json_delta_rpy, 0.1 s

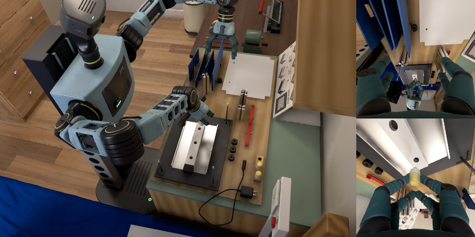R 432 44 912, 21 36 -91, -86 51 0, 14, tips 19 -16 131, 19 14 131, -19 5 130, -19 -5 130. L 445 327 1005, -3 -36 -93, 100 -8 0, 100, tips 19 58 131, 19 -58 131, -19 -58 131, -19 58 131. Base. Camera 588 -615 1793, -23 56 -79, 96 27 -9

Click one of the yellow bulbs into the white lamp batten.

{"right": {"position": {"x": -0.2, "y": 0.3, "z": -0.1}, "grip": 0.00}}
